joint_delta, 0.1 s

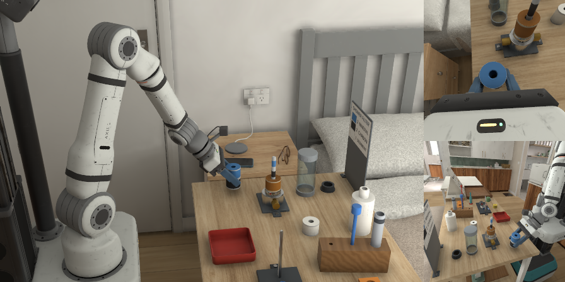R joints -41 16 135 -92 30 -47, 479 222 827, 66 -8 -74, -12 -99 -1, 42. Torso joints 350. Camera 211 -1063 1612, 14 88 -45, 99 -17 -3

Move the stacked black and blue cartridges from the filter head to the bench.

R500507501487501515494
